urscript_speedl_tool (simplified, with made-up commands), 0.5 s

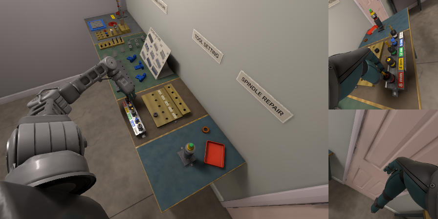R 345 297 -346, 0 100 0, 89 0 45, 96, tips 15 -12 123, 21 106 124, 4 106 125, -13 107 122. L -212 714 563, 3 100 0, -83 2 55, 0, tips 9 -52 118, 19 -56 125, 0 -56 125, -10 -43 56. Base. Head 63 56. Camera 782, 0 83 56, 100 0 0

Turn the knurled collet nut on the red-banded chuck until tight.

right: speedl(in_tool([0.000, 0.000, 0.000, 0.00, 0.00, 0.00]), a=5)
right: rq_move(0)
right: set_thumb([0.000, 0.000, 0.000])
right: set_index([0.000, 0.000, 0.000])
right: set_middle([0.000, 0.000, 0.000])
right: set_ring([0.000, 0.000, 0.000])
left: speedl(in_tool([0.000, 0.000, 0.000, 0.00, 0.00, 0.00]), a=5)
left: rq_move(134)
left: set_thumb([-0.004, 0.116, 0.032])
left: set_index([0.009, -0.072, 0.015])
left: set_middle([0.003, -0.065, 0.018])
left: set_ring([0.000, 0.004, 0.021])
set_base([0.000, 0.000, 0.000])
set_head([0.00, 0.00])
